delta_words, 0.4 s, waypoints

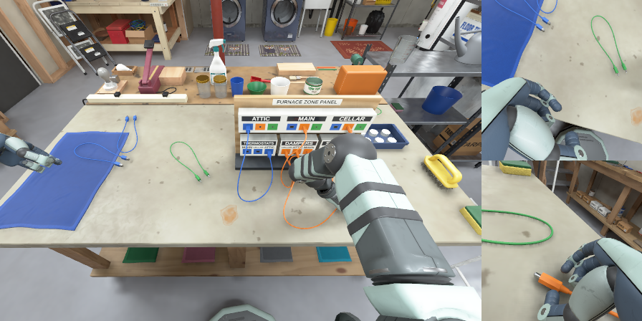R 384 666 377, 44 83 34, 61 0 -79, 16, tips 14 20 90, 14 59 91, 5 37 62, -9 34 56. L -385 324 275, 82 57 -8, 46 -72 -52, 19, tips 14 -17 90, 14 -62 91, 5 -36 63, -8 -34 56. Base. Head -8 49. Camera 676, 0 75 66, 100 0 0

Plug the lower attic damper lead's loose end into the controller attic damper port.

R down 9 away 1 tipaway 0t500500500i500500500m500500499r500500499 L right 0 open 1t500500500i500500500m500500500r500500500 B500500500
